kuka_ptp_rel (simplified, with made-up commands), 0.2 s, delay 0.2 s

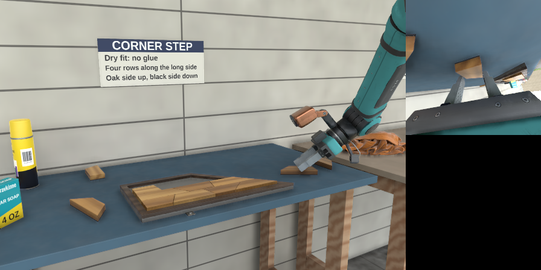R joints 16 5 126 55 69 -126, 616 14 27, 14 75 -64, -98 18 0, 42. Camera -312 429 325, 97 -12 -20, -12 -99 -1

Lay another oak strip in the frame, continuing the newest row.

PTP_REL {A1 0.01, A2 -0.78, A3 -0.63, A4 -0.44, A5 0.82, A6 1.22}
GRIP(29.6)
